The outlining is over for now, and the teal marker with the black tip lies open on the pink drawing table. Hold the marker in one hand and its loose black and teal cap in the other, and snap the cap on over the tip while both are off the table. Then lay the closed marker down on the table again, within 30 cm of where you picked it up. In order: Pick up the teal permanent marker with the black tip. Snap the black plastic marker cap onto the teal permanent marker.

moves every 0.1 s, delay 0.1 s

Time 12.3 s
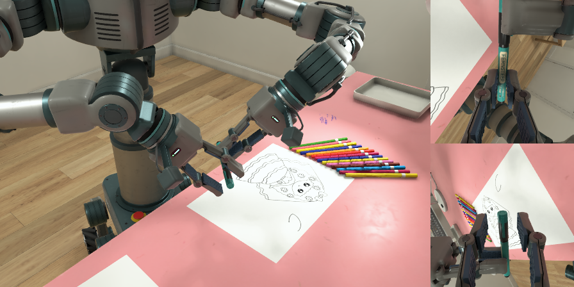C533 R504600380570571509430571491039e387565381 L506598399430570491430429491011e573567480

R485487502
R472479507499500500528 L499500495500500497500
R458474515e461484505 L498502485501500492500
R453475520500500500540 L497505475502500485500
R455480522500500500539 L496510467502500478500
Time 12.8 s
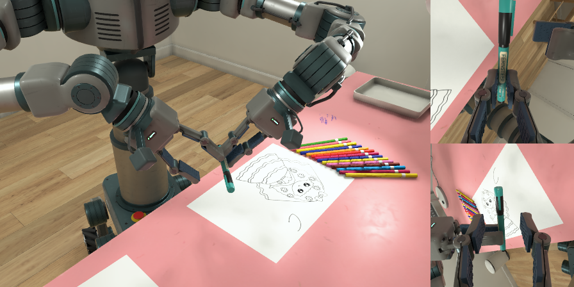C533 R493592383570571508430571491055e375561382 L506599396433574491427432490011e571565476

R465486520500499500523 L497512464502500473500e465472451
R476492516 L497512465503500470500
R487496510 L499514465502499469500
R495498505 L499518464502499470500
L499521467502500476500
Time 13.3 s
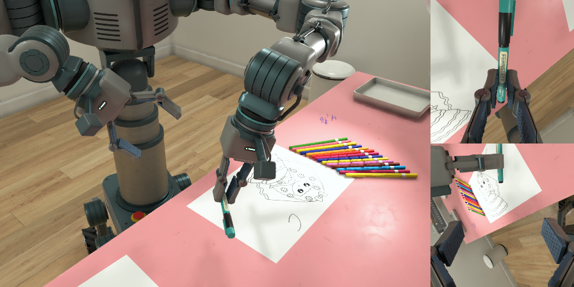C533 R476586392571570508430571491096e359557387 L504608375480598498403480487011e546552447

L499523472501500484500
L499523480499500492500
L500520489
L500515496
L501509500
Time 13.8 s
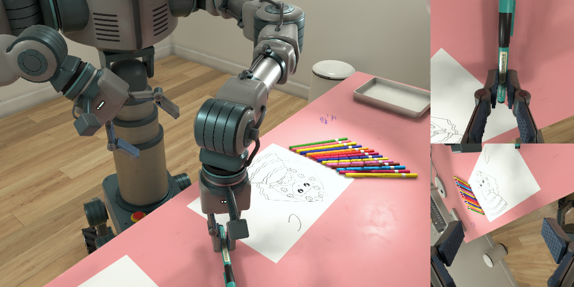C533 R476586391570571509430571491096e359557387 L504620363500600500401500487011e530556439

L500504502
hold
L500499502
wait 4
L501498502
R501499502
L501498502
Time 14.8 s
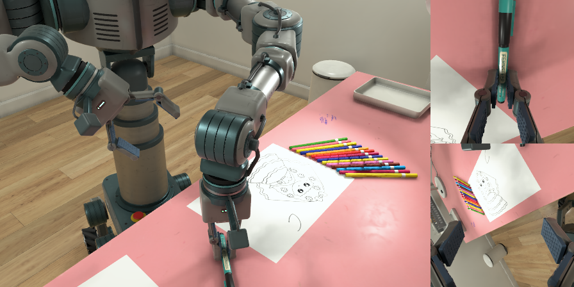C533 R476586392570571509430571491096e359557387 L504622363500600500401500487011e531557439

L501498502
hold
L500498502500500499518
hold
hold
hold
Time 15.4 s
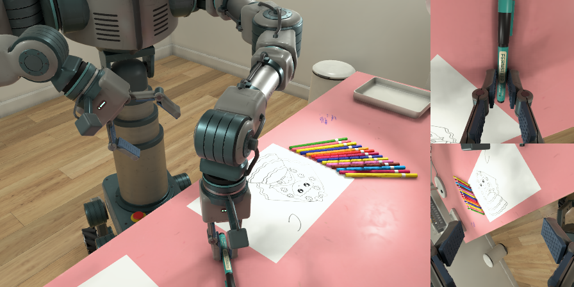C533 R476586392570571509430571491096e359557387 L504622363501600500401501487022e530557439

L501497502
L500489502
L500478503500500501534
L500463505e503480500
L500451506500500500540e503473501
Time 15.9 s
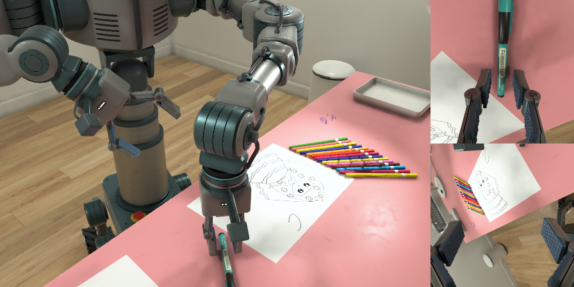C533 R476586392570571509430571491096e359557387 L504616364500600500401500487033e532552439

L499451508500500500540e503475502
L499458509500500500539
L500470507
L500480505
L499490504
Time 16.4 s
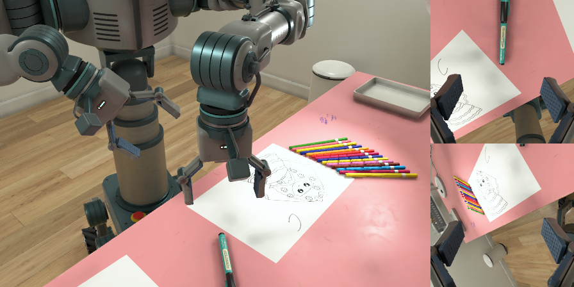C533 R476586392570571509430571491096e359557387 L503595366501600499401500487096e535541441

L500495503
hold
hold
hold
hold
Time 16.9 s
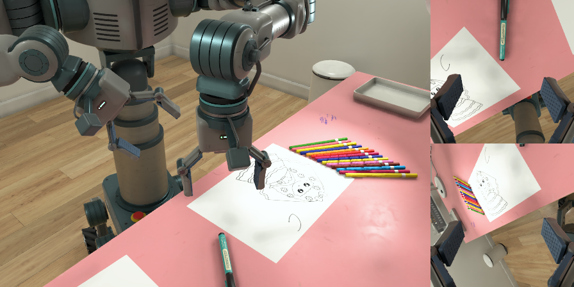C533 R476586392570571509430571491096e359557387 L503593367500600500401500487096e535541441

hold
hold
hold
hold
hold
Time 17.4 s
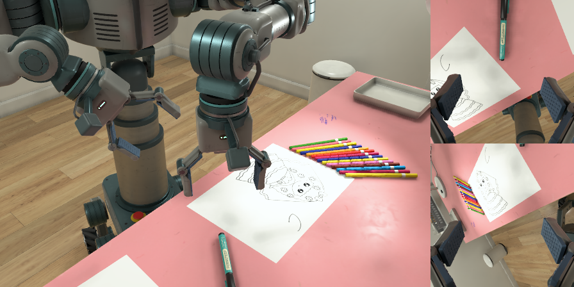C533 R476586392570571509430571491096e359557387 L503593367500600500401500487096e535541441

done
